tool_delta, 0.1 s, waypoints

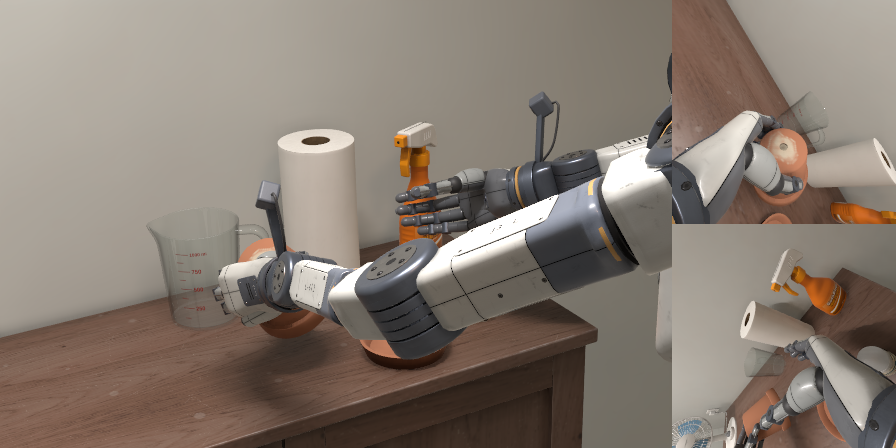R 73 538 1389, -99 4 -16, -12 45 88, 96, tips 15 -12 123, 21 106 124, 4 106 125, -13 107 122, -28 104 102. L -114 583 1285, 24 27 93, 93 -32 -15, 72, tips 15 -4 125, 21 -89 126, 4 -94 125, -13 -93 122, -27 -85 110. Camera 1534, -2 38 92, 100 5 0

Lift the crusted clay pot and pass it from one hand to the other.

R501494518522500508500 L515510492487530487485t502457492i499523498m501515499r500507500l500496499
